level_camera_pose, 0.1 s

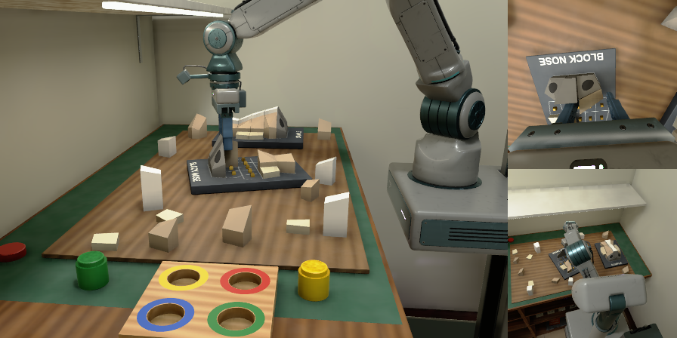R -64 251 1011, 0 100 0, -18 0 98, 52. Base. Camera 334, 0 30 95, 100 0 0
R484563503500600500482500598052 B500500500

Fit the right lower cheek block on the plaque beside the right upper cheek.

R485552499499600501482499598052
